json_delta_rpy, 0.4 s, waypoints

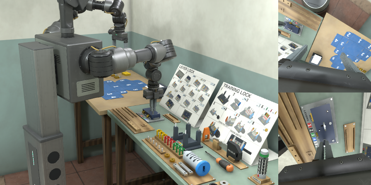R 545 -55 871, 0 0 -100, 97 -24 0, 6. L 562 293 1158, 0 0 -100, 0 100 0, 110. Base. Camera -724 -1515 1609, 59 74 -31, 78 -62 0

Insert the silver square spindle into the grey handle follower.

{"right": {"position": {"x": 0.0, "y": -0.2, "z": -4.9}, "rotation": {"roll": 0.0, "pitch": 0.1, "yaw": 0.0}, "grip": 0.00}, "left": {"position": {"x": -0.2, "y": -0.2, "z": 0.1}}, "base": {"forward": 0.2, "left": 0.0, "turn_left": 0.0}}
